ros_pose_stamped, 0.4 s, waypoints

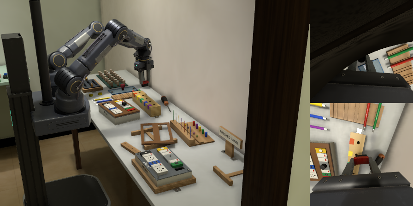R 540 24 902, 0 0 -100, 96 27 0, 43. L 637 309 820, 5 -3 -100, -51 -86 0, 24. Base. Camera -229 -1942 1576, 36 86 -36, 92 -40 -2
right_pose: {position: {x: 0.5401, y: 0.0239, z: 0.9016}, orientation: {x: 0.603, y: 0.798, z: 0.000, w: 0.001}}
right_gripper: {position: 0.0430}
left_pose: {position: {x: 0.6369, y: 0.3085, z: 0.8203}, orientation: {x: 0.964, y: -0.263, z: 0.026, w: 0.008}}
left_gripper: {position: 0.0237}
base: {forward: 0.0000, left: 0.0000, turn_left: 0.000}

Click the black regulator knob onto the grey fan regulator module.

right_pose: {position: {x: 0.4799, y: -0.0708, z: 0.9029}, orientation: {x: 0.640, y: 0.769, z: 0.001, w: 0.000}}
right_gripper: {position: 0.0332}
left_pose: {position: {x: 0.5772, y: 0.2450, z: 0.8845}, orientation: {x: 0.958, y: -0.287, z: 0.023, w: 0.006}}
left_gripper: {position: 0.0010}
base: {forward: 0.0000, left: 0.0001, turn_left: 0.000}
